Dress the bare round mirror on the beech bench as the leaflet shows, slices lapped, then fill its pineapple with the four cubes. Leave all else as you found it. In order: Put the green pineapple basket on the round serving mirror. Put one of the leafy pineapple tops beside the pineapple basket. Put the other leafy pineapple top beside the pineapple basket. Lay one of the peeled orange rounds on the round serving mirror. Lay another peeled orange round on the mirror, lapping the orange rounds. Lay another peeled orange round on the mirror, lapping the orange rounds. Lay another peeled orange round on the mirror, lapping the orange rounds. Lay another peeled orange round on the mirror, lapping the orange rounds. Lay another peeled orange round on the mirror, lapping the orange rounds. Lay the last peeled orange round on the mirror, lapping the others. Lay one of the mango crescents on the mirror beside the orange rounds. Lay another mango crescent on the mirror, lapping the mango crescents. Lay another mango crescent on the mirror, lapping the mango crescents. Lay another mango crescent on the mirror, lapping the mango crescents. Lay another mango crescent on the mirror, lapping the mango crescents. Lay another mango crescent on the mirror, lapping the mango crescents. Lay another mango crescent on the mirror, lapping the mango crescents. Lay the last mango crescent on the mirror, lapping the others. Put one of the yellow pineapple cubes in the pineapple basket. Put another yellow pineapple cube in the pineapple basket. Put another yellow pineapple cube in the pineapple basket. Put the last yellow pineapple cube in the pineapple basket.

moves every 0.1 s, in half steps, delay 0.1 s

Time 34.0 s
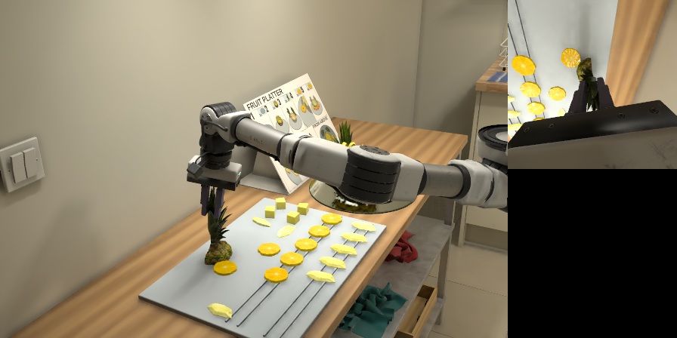C523 R470646528486599503404485522019e546596468

R500452500500500500497
R500452500500500500497
R501466502500500500497
R501486502500500500497
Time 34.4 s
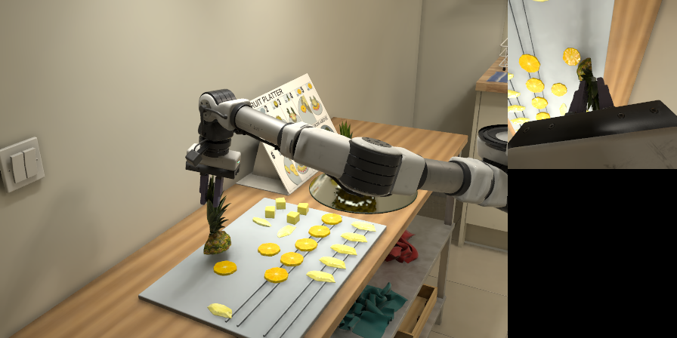C523 R470638528486599503404485522019e547592469

R500498500500500500497
R498500501500500500497
R500500500
R500500500500500500497
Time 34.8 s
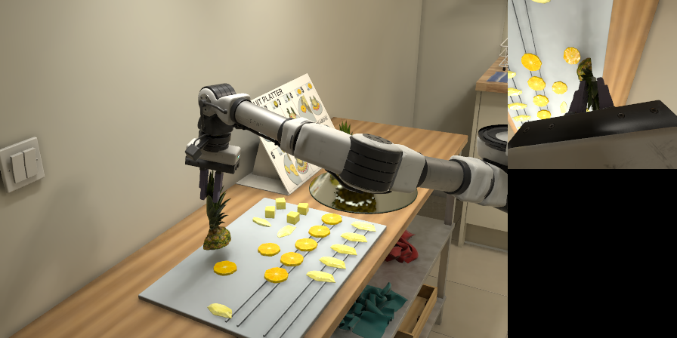C523 R470636528486599503404485522019e547592470

R500504500
R500508500
R500512500
R500512500
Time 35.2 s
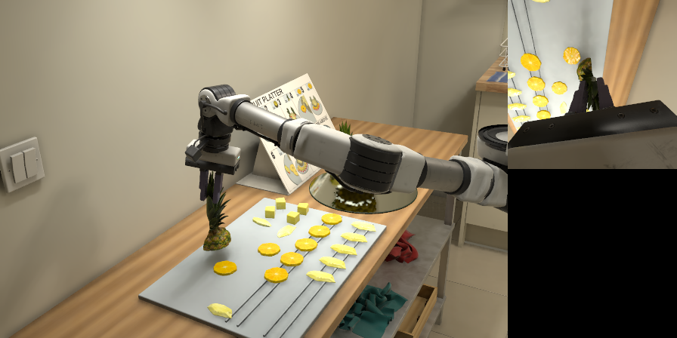C523 R470637528486599503404485522019e547592470

R500512500
R500512500
R500512500
R500512500
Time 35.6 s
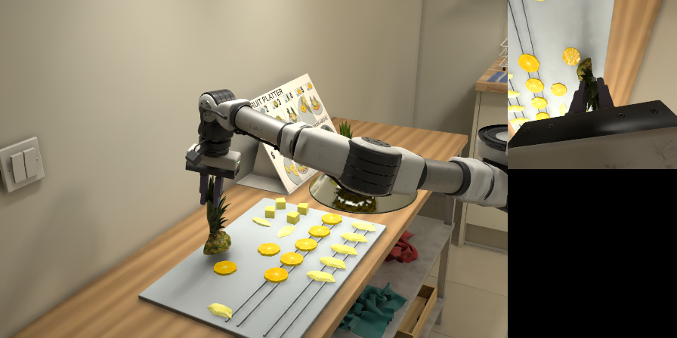C523 R470639528486599503404485522019e547593469

R500510500
R500510500
R502512499
R502512499
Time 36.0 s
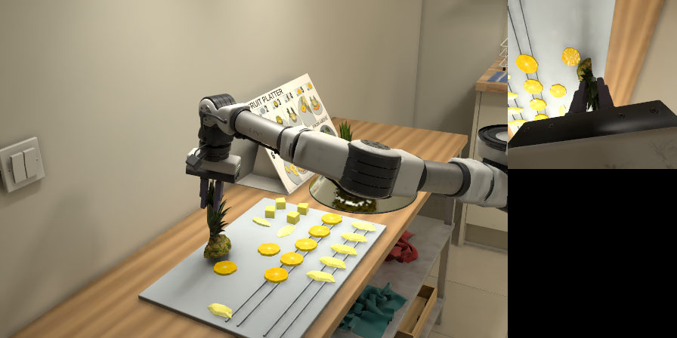C523 R470642528486599503404485522019e546594469

R500512500
R500510500
R500512500
R500510500
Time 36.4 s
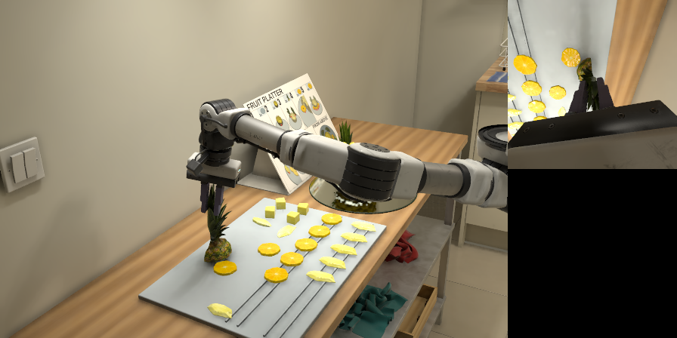C523 R470644528486599503404485522019e546595468

R500506500
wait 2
R500500500500500500540
R500500500500500500540
R500500500500500500540
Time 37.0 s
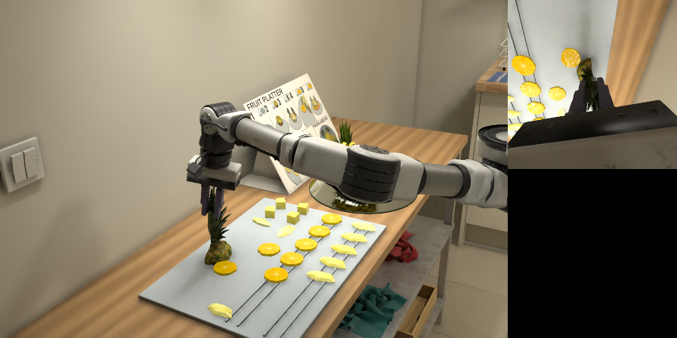C523 R470646528486599503404485522019e546596468

R500500500500500500540
R500500500500500500532
hold
hold
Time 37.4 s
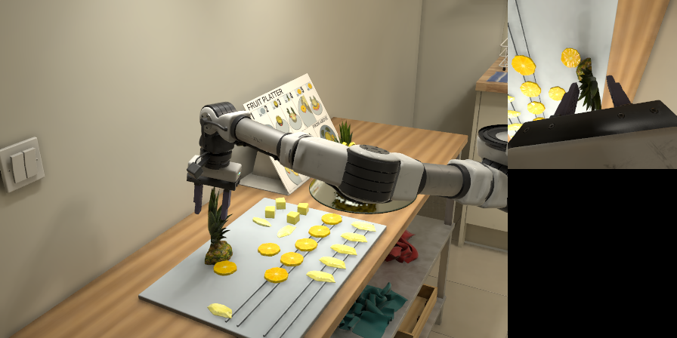C523 R470646528486599503404485522058e546596468

hold
hold
hold
R500476500
R500448500
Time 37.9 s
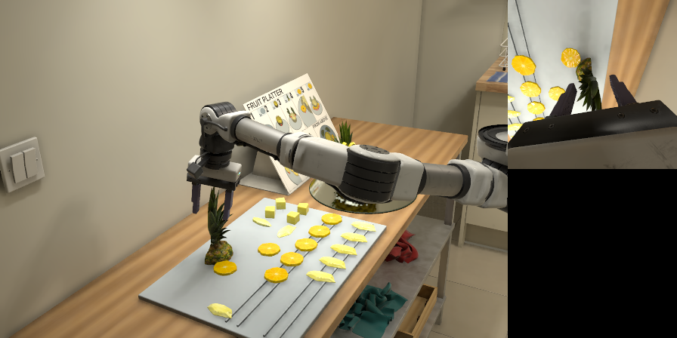C523 R470646528486599503404485522062e546596468

R500424500
R501418502500502500497
R501420502
R501432502
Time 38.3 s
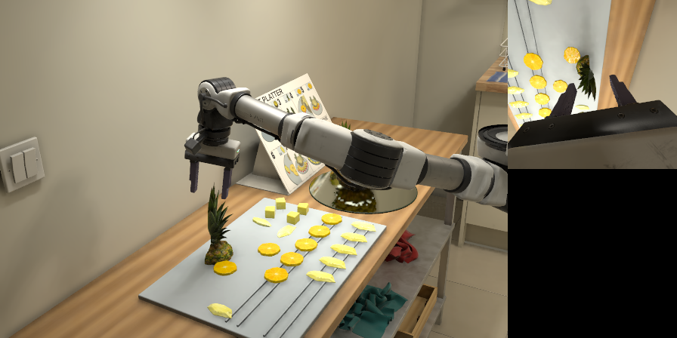C523 R470630528485599503404485523062e547590471

R500460500
R500486500
hold
R500500500
hold
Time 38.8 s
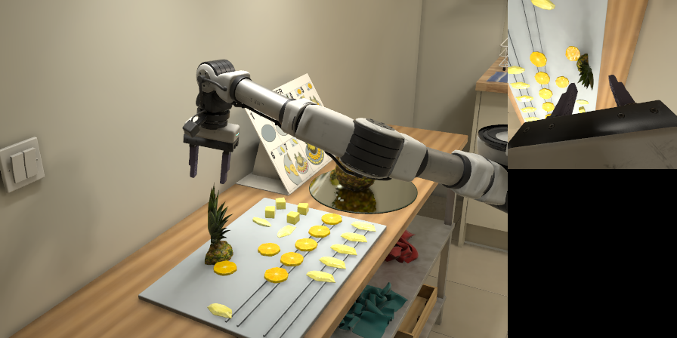C523 R470623528486599503404485523059e548586473

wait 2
R505518508
R510536515
R509556513
R504566507
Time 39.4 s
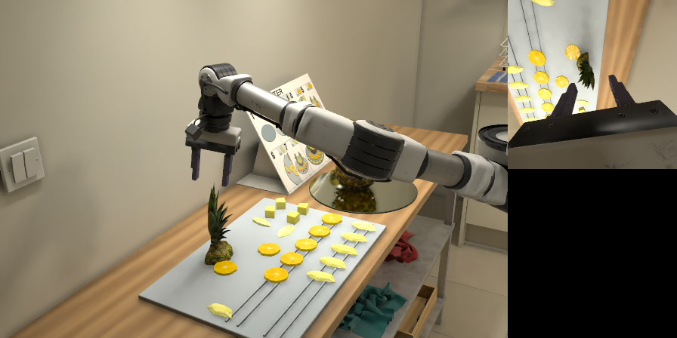C523 R471627530486599503404485523059e548587472

R501570502
R500568500
R500556500e496534486
R500542500
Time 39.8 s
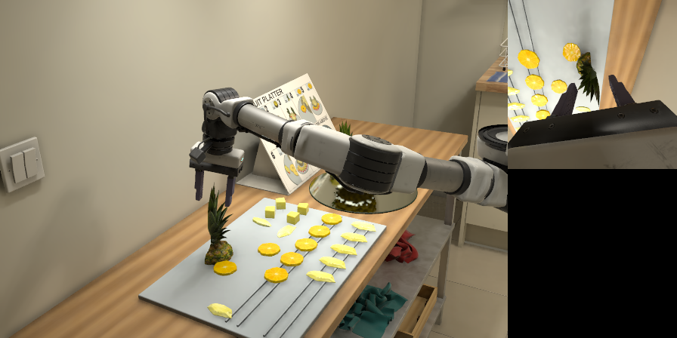C523 R472640530486599503404485523059e547593469

R500522500
R500508500
hold
R500500500500498500497
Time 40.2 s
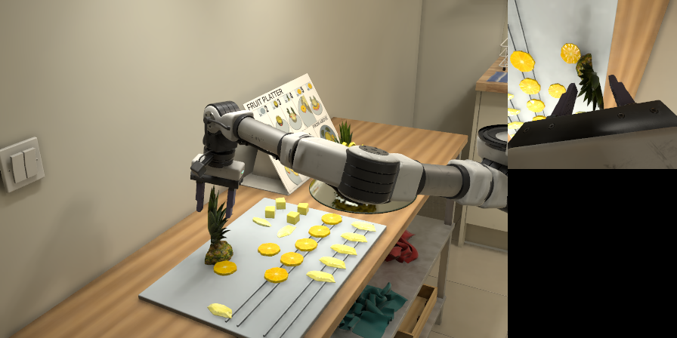C523 R472646530486599503404485523059e546596468

hold
hold
hold
R500500500500502500497
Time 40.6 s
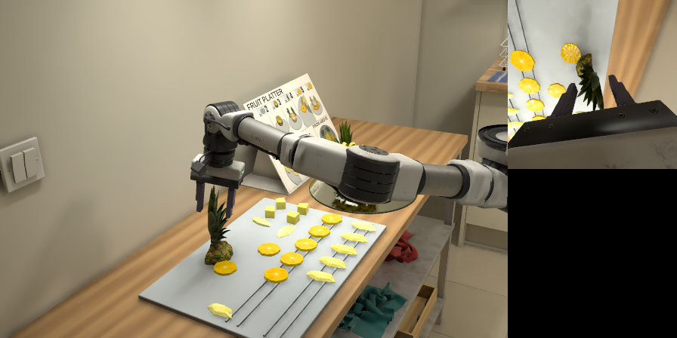C523 R472646530486599503404485522056e546596468

hold
R500500500500500500497
hold
R500500500500500500497
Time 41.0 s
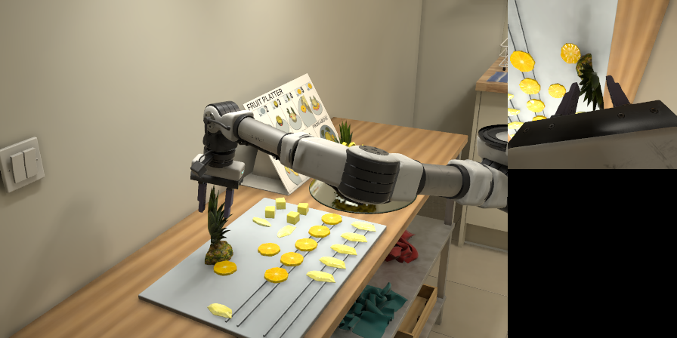C523 R472646530486599503404485523050e546596468

hold
R500500500500500500497
hold
R500500500500500500497
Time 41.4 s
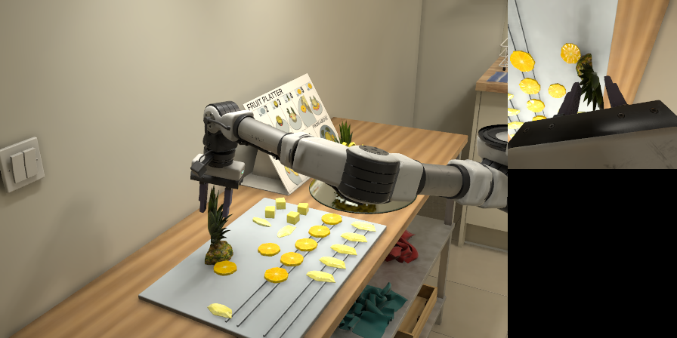C523 R472646530486599503404485523044e546596468

hold
R500500500500500500497
hold
R500500500500500500497
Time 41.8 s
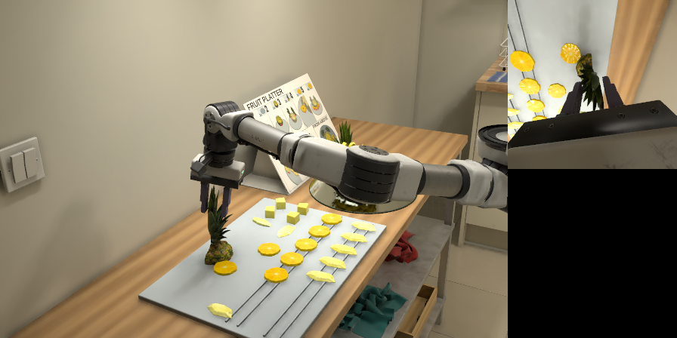C523 R472646530486599503404485523038e546596468

hold
R500500500500500500497
hold
R500500500500500500497
